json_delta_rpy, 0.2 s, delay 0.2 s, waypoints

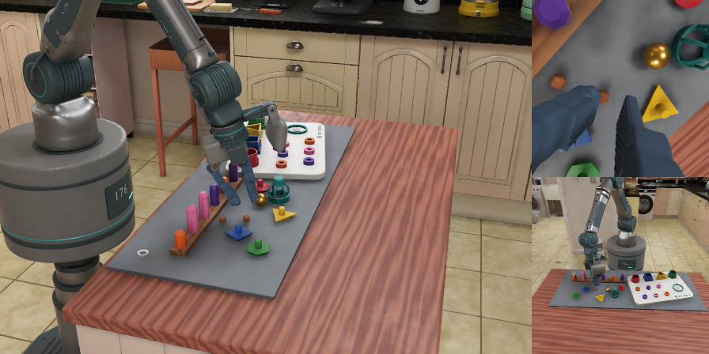R 556 -202 65, 22 11 -97, 88 41 24, 20. Base. Camera 858 -1307 669, -21 87 -44, 97 23 0

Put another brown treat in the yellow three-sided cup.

{"arm": {"position": {"x": 2.2, "y": -5.7, "z": -8.5}, "rotation": {"roll": -0.4, "pitch": -0.1, "yaw": -0.1}}, "base": {"forward": 0.1, "left": -0.1, "turn_left": 0.0}}
